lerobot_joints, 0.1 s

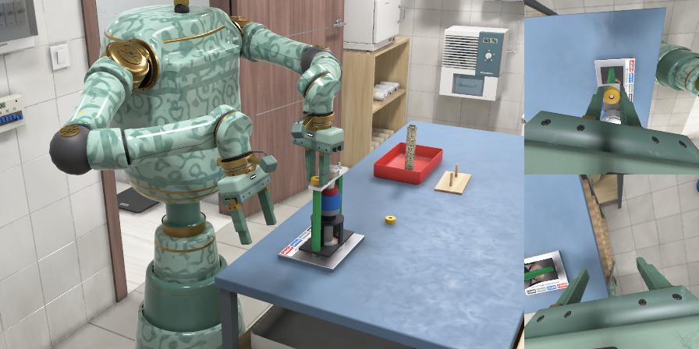R joints 53 66 -53 116 95 -101 76, 454 -334 183, 30 1 -96, 0 -100 -1, 85. L joints 86 -10 -83 60 117 -114 1, 470 -104 213, 0 0 -100, -96 28 0, 27. Torso joints 422. Base. Camera 1056 -1315 753, -48 80 -37, 86 51 -2
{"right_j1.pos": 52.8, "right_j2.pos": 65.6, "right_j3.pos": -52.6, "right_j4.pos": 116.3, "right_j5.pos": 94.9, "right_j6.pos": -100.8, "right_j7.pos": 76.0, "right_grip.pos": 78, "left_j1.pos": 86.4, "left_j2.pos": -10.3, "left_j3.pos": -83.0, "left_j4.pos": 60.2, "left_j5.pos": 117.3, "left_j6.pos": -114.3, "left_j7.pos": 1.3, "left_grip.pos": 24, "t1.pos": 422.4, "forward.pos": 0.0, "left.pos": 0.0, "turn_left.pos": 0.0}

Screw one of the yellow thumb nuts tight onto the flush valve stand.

{"right_j1.pos": 52.9, "right_j2.pos": 65.6, "right_j3.pos": -52.5, "right_j4.pos": 116.3, "right_j5.pos": 95.1, "right_j6.pos": -101.0, "right_j7.pos": 76.0, "right_grip.pos": 78, "left_j1.pos": 85.0, "left_j2.pos": -10.5, "left_j3.pos": -80.5, "left_j4.pos": 60.2, "left_j5.pos": 115.8, "left_j6.pos": -116.6, "left_j7.pos": -27.3, "left_grip.pos": 0, "t1.pos": 421.4, "forward.pos": 0.1, "left.pos": 0.0, "turn_left.pos": 0.0}
